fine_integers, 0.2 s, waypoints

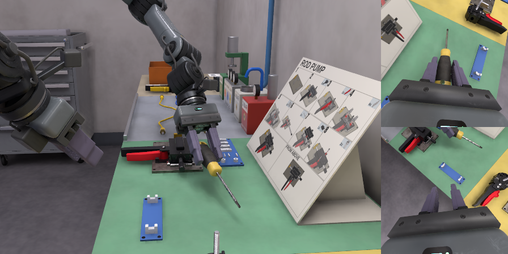R 204 -293 170, 42 49 -77, 76 -64 0, 32. L 430 -125 85, 19 -68 -71, -96 -27 1, 35. Base. Camera 328 -848 388, 8 95 -31, 100 -9 0
20390,-29306,17018,-24561,-11424,-8959,3195,42971,-12511,8522,20269,-15263,8355,3543,0,0,0

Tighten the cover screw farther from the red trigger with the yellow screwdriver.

20435,-29359,17046,-24570,-11428,-8958,3195,43157,-7654,11715,25803,-12222,6354,2547,-4,6,2
